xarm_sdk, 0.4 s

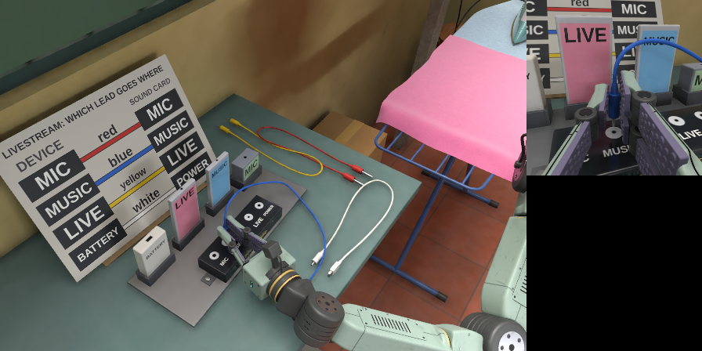R 546 579 84, 100 4 0, 4 -100 0, 10. Base. Camera 61 892 810, 55 -45 -71, -63 -78 1
arm.set_servo_cartesian([546.5, 579.5, 84.1, 102.4, -89.9, 79.8])
arm.set_gripper_position(74)
base.move(0.0, 0.0, 0.0)

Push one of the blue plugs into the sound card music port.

arm.set_servo_cartesian([546.0, 579.7, 78.0, 91.1, -88.5, 91.0])
arm.set_gripper_position(2)
